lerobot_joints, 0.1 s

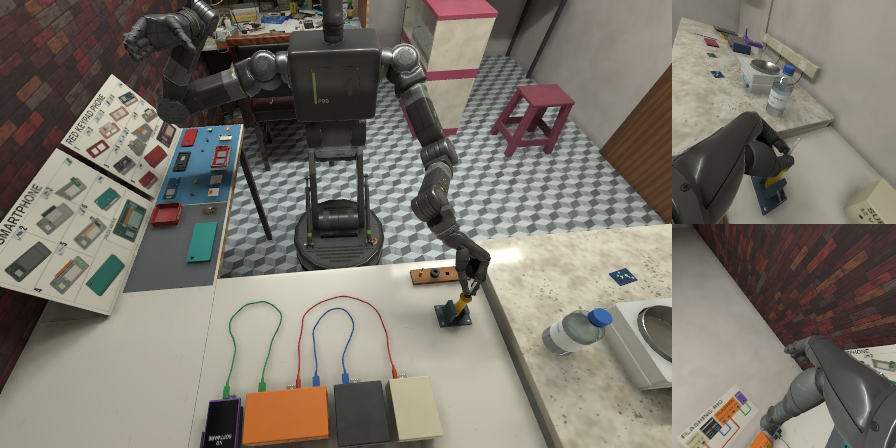R joints 46 71 34 143 56 -101 111, 309 -384 515, 94 32 -13, 34 -90 26, 96, tips 15 -12 123, 21 106 124, 4 106 125, -13 107 122, -28 104 102. L joints 56 20 -35 70 -10 -72 124, 736 288 128, 81 -14 -57, -17 -99 0, 0, tips 15 -39 125, 16 -53 126, 7 -44 68, -10 -41 60, -21 -40 55. Torso joints 306. Base. Camera 1042 -23 798, -61 1 -79, 4 100 -2
{"right_j1.pos": 46.3, "right_j2.pos": 70.8, "right_j3.pos": 34.1, "right_j4.pos": 143.4, "right_j5.pos": 56.4, "right_j6.pos": -101.3, "right_j7.pos": 111.4, "right_grip.pos": 100, "right_thumb_x.pos": 14.9, "right_thumb_y.pos": -12.0, "right_thumb_z.pos": 123.1, "right_index_x.pos": 21.1, "right_index_y.pos": 105.6, "right_index_z.pos": 124.2, "right_middle_x.pos": 3.9, "right_middle_y.pos": 106.3, "right_middle_z.pos": 125.3, "right_ring_x.pos": -12.5, "right_ring_y.pos": 106.7, "right_ring_z.pos": 121.6, "right_little_x.pos": -28.2, "right_little_y.pos": 104.4, "right_little_z.pos": 102.2, "left_j1.pos": 55.8, "left_j2.pos": 19.9, "left_j3.pos": -35.4, "left_j4.pos": 69.9, "left_j5.pos": -10.4, "left_j6.pos": -71.9, "left_j7.pos": 124.3, "left_grip.pos": 0, "left_thumb_x.pos": 15.0, "left_thumb_y.pos": -38.6, "left_thumb_z.pos": 125.3, "left_index_x.pos": 16.3, "left_index_y.pos": -53.4, "left_index_z.pos": 126.1, "left_middle_x.pos": 6.5, "left_middle_y.pos": -43.6, "left_middle_z.pos": 68.2, "left_ring_x.pos": -9.7, "left_ring_y.pos": -41.2, "left_ring_z.pos": 60.2, "left_little_x.pos": -21.4, "left_little_y.pos": -40.5, "left_little_z.pos": 55.1, "t1.pos": 305.8, "forward.pos": 0.0, "left.pos": 0.0, "turn_left.pos": 0.0}

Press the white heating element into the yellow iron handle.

{"right_j1.pos": 46.2, "right_j2.pos": 70.8, "right_j3.pos": 34.1, "right_j4.pos": 143.4, "right_j5.pos": 56.4, "right_j6.pos": -101.3, "right_j7.pos": 111.4, "right_grip.pos": 100, "right_thumb_x.pos": 14.9, "right_thumb_y.pos": -12.0, "right_thumb_z.pos": 123.1, "right_index_x.pos": 21.1, "right_index_y.pos": 105.6, "right_index_z.pos": 124.3, "right_middle_x.pos": 3.9, "right_middle_y.pos": 106.3, "right_middle_z.pos": 125.3, "right_ring_x.pos": -12.6, "right_ring_y.pos": 106.7, "right_ring_z.pos": 121.6, "right_little_x.pos": -28.2, "right_little_y.pos": 104.3, "right_little_z.pos": 102.2, "left_j1.pos": 55.8, "left_j2.pos": 19.9, "left_j3.pos": -35.3, "left_j4.pos": 69.8, "left_j5.pos": -10.4, "left_j6.pos": -71.9, "left_j7.pos": 124.3, "left_grip.pos": 0, "left_thumb_x.pos": 16.4, "left_thumb_y.pos": -46.8, "left_thumb_z.pos": 123.0, "left_index_x.pos": 17.2, "left_index_y.pos": -46.2, "left_index_z.pos": 124.1, "left_middle_x.pos": 6.5, "left_middle_y.pos": -43.6, "left_middle_z.pos": 68.1, "left_ring_x.pos": -9.8, "left_ring_y.pos": -41.3, "left_ring_z.pos": 59.9, "left_little_x.pos": -21.4, "left_little_y.pos": -40.2, "left_little_z.pos": 55.5, "t1.pos": 305.8, "forward.pos": 0.1, "left.pos": 0.0, "turn_left.pos": 0.0}
